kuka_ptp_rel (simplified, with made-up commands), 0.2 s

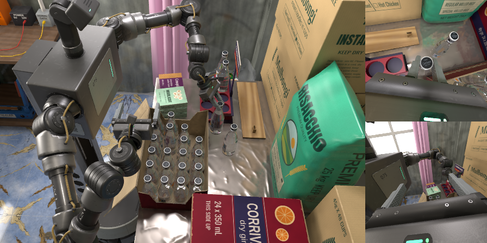R joints 44 55 -4 140 -44 37 -82, 329 -158 552, -11 99 -7, 99 12 11, 110. L joints 91 42 -106 118 -51 -39 -41, 584 211 223, 61 -17 -77, -27 -96 0, 29. Torso joints 802. Base. Camera 585 -768 1279, -11 62 -78, 98 20 1

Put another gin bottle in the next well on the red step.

R: PTP_REL {A1 0.52, A2 -0.31, A3 -0.46, A4 -0.05, A5 -0.27, A6 -0.31, A7 0.04}
L: PTP_REL {A1 4.11, A2 3.93, A3 2.01, A4 1.60, A5 -2.67, A6 5.42, A7 -1.00}
L: GRIP(0.0)
